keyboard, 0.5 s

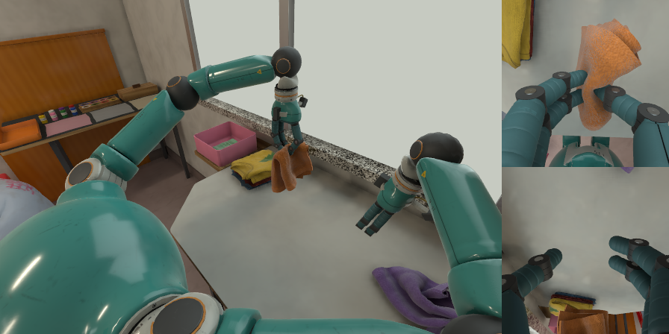R 258 465 435, -16 94 30, -70 10 -71, 49, tips 0 -33 145, 12 32 146, -12 33 146. L 74 371 637, 0 100 0, 64 0 -77, 5, tips 0 17 146, 12 -5 147, -12 -5 148. Base. Camera 598, -4 56 83, 100 8 0

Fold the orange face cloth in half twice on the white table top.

R> d6 s8 L> d40 f17 s60 x5
